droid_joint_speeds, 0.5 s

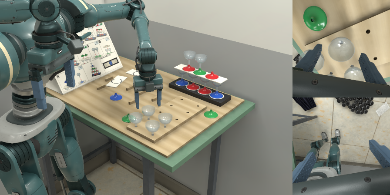R joints -10 126 36 122 -49 88 -134, 319 -268 416, 0 0 -100, 0 -100 0, 110. L joints 83 69 -110 125 -109 70 3, 334 279 98, 1 0 -100, 84 55 1, 77. Torso joints 502. Base. Camera 804 -887 807, -33 81 -48, 93 37 -1

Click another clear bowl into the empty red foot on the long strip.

[0.00, 0.00, 0.00, 0.00, 0.00, 0.00, 0.00, 0.00, -0.10, -0.06, -0.03, -0.08, -0.09, -0.09, 0.02, 0.60, 0.000, 0.000, 0.000, 0.000]
